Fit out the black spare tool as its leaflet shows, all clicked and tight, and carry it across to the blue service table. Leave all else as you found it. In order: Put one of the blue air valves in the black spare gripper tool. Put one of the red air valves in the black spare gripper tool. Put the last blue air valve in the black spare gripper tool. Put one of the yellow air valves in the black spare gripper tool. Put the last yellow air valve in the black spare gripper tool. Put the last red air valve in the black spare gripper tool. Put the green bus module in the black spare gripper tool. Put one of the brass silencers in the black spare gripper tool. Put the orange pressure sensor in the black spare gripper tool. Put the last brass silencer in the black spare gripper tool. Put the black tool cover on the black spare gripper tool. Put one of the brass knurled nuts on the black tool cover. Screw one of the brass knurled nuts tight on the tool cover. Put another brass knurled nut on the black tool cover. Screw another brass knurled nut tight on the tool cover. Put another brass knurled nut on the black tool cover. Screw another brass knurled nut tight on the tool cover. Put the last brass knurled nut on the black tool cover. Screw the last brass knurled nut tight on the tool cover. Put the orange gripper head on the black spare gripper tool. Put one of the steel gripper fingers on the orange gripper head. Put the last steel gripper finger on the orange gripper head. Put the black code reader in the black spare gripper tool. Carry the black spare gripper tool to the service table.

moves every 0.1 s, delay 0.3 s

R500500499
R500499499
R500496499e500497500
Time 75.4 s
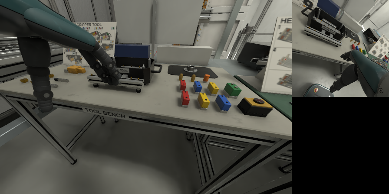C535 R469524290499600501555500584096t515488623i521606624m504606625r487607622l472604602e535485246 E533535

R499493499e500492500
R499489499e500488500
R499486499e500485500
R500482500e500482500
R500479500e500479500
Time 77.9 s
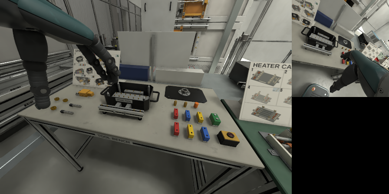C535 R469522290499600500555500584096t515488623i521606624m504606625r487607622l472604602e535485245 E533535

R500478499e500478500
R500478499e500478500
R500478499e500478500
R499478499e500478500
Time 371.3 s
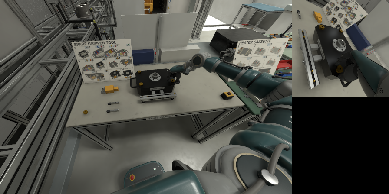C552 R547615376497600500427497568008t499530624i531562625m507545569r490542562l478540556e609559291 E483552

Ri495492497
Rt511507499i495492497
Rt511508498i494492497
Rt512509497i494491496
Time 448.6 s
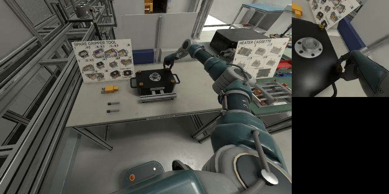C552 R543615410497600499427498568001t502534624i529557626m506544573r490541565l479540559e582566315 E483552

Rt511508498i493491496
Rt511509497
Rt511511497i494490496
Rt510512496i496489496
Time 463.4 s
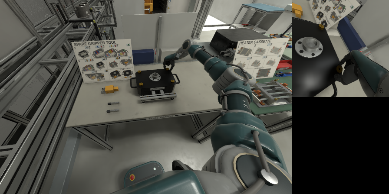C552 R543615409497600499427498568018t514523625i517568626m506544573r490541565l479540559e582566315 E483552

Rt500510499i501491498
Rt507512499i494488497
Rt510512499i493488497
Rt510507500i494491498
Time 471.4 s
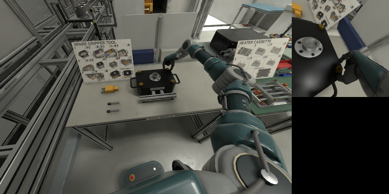C552 R543615410497600499427498568014t502525625i527565626m506544573r490541565l479540559e582566315 E483552

Rt511508500
Rt510506500i494491497
Rt510506499
Rt511506498i494491496
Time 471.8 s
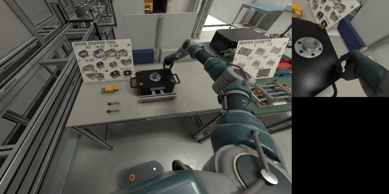C552 R543615410497600499427498568001t501534624i529557626m506544573r490541565l479540559e582566315 E483552

Rt512507498i494491496
Rt512508497i493491495
Rt512509497i494490496
Rt512510497i495489496
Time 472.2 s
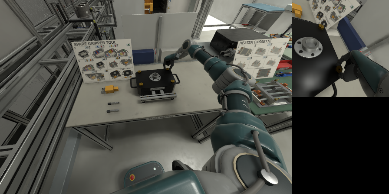C552 R543615410497600500427498568005t504532624i526560626m506544573r490541565l479540559e582566315 E483552

Ri497488497
Rt504499500i496501500
Rt502497500i498503500
Rt502495500i499505500
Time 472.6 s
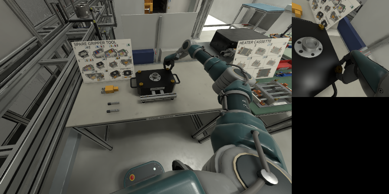C552 R543615409497600500427498568011t512528624i518563626m506544573r490541565l479540559e582566315 E483552

Rt499496500i502504500
Rt493499500i508501500
Rt487503500i513497500
Rt485507500i513493500
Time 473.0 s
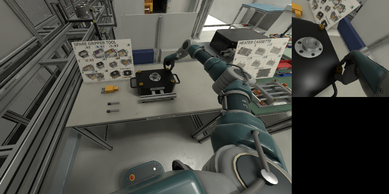C552 R543615409497600499427498568017t515524625i515567626m506544573r490541565l479540559e582566315 E483552

Rt490508499i508492499
Rt500510499i501491498
Rt508512499i495488497
Rt510512499i493488497
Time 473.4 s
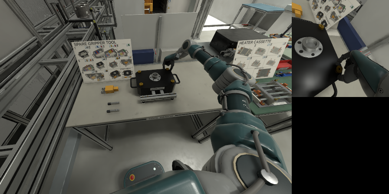C552 R543615410497600499427498568012t500527625i530563627m506544573r490541565l479540559e582566315 E483552

Rt510507500i494491498
Rt510506500i494491497
Rt511506499i494492496
Rt512507498i494491496
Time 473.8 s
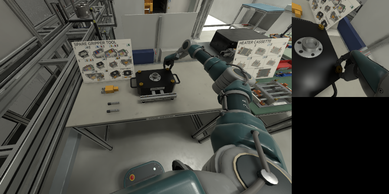C552 R543615410497600500427498568002t501534624i529557626m506544573r490541565l479540559e582566315 E483552

Rt512508498i493491496
Rt512509497i493490496
Rt512510497i494490496
Rt511511496i496489496
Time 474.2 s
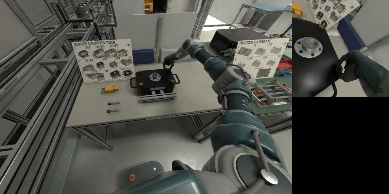C552 R543615410497600500427498568006t505531624i525560626m506544573r490541565l479540559e582566315 E483552

hold
Rt503498500i498502500
Rt501495500i499505500
Rt500495500i500505500
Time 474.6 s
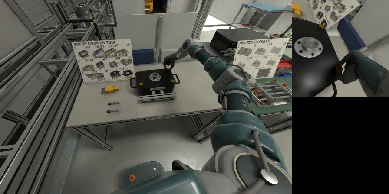C552 R543615410497600500427498568011t513528624i516563626m506544573r490541565l479540559e582566315 E483552

Rt496497500i505503500
Rt489501500i511499500
Rt485506500i514494500
R499499498t488508500i512493500
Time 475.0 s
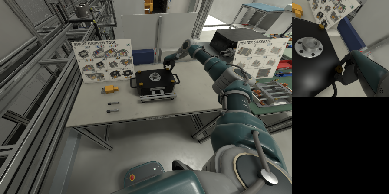C552 R543615409497600499427498568018t514523624i516567626m506544573r490541565l479540559e582566315 E483552

Rt496509500i504492499
Rt505511500i497489498
Rt510513499i493487497
Rt511507499i494490497
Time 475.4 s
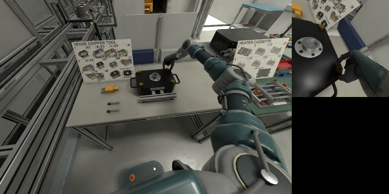C552 R543615409497600499427498568009t499528624i532562626m506544573r490541565l479540559e582566315 E483552

Ri494491497
Rt510507499i494491497
Rt510507498i493492496
Rt511508498i493492496
